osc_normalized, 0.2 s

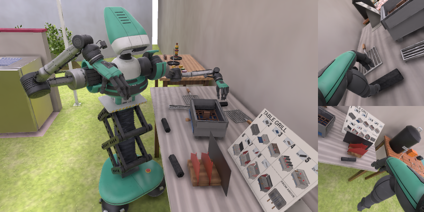R 433 -247 385, 1 0 -100, 82 58 1, 96, tips 15 -12 123, 21 106 124, 4 106 125, -13 107 122, -28 104 102. L 279 676 72, 26 -11 -96, -89 36 -28, 47, tips 15 -16 125, 24 -78 125, 6 -78 126, -10 -41 66, -22 -39 59. Base. Camera 1134 -543 709, -72 53 -45, 58 81 2

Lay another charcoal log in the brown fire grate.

[0.000, 0.000, 0.000, 0.000, 0.000, 0.000, -1.00, 0.000, 0.000, 0.000, 0.000, 0.000, 0.000, 0.000, 0.000, 0.000, 0.000, 0.000, 0.000, 0.000, 0.000, 0.000, -0.004, -0.001, -0.060, 0.000, 0.000, 0.000, -0.05, 0.000, 0.000, 0.000, 0.000, 0.000, 0.000, 0.000, 0.000, 0.000, 0.000, 0.000, 0.000, 0.000, 0.000, 0.000, 0.000, 0.000, 0.000]
